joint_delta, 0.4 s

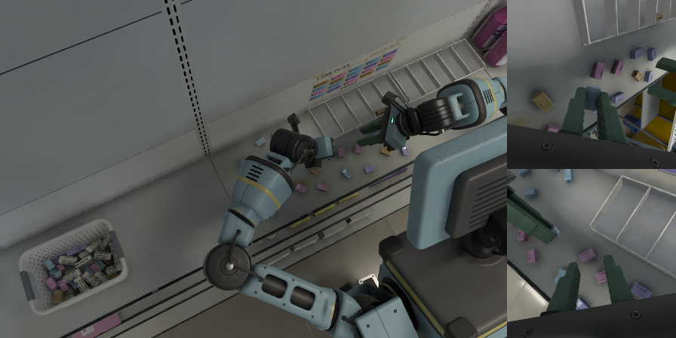R joints 114 31 -71 119 -101 75 -134, 457 1 1095, 34 50 -80, 72 -69 -13, 31. L joints 131 48 -99 108 -54 61 30, 463 107 1068, -6 -61 -79, -36 -73 59, 16. Torso joints 428. Base. Camera 177 485 2136, 30 -16 -94, -44 -90 1

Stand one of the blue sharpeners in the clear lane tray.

R467481499567386406443500 L423519551515593453433496 B500500500
